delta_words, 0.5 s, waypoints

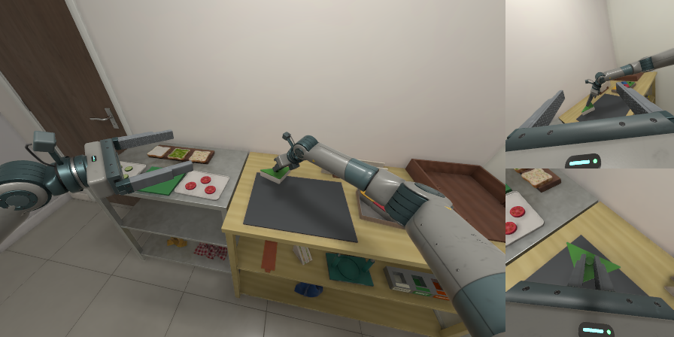R 122 551 709, -27 79 55, 90 -1 45, 20. L -183 238 378, 82 7 57, 56 13 -82, 128. Camera 668, 0 62 79, 100 0 0

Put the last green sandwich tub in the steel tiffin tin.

R right 193 up 30 near 84 cw 34 close 19 L right 1 tipaway 0
